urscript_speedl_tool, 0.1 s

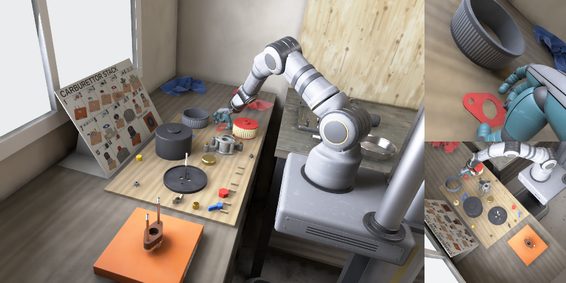R 94 596 1180, 0 100 0, -65 0 76, 31, tips 13 9 91, 13 69 91, 5 37 62. Base. Camera 1430, 4 49 87, 100 -9 0

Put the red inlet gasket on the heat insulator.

speedl(in_tool([-0.004, 0.001, 0.016, 0.00, 0.00, 0.00]), a=5)
rq_move(158)
set_thumb([0.000, 0.000, 0.000])
set_index([0.000, 0.000, 0.000])
set_middle([0.000, 0.000, 0.000])
set_base([0.000, 0.000, 0.00])
